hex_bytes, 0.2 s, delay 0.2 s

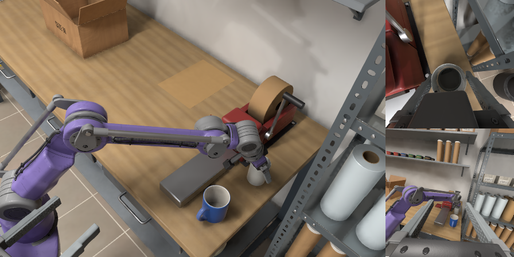R -167 517 272, 56 7 82, 83 -5 -56, 80. L 274 904 666, 37 91 21, 50 -1 -87, 80. Camera 954, 4 73 68, 100 -6 0

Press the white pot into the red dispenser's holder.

800800800800800800000800800800800800800133
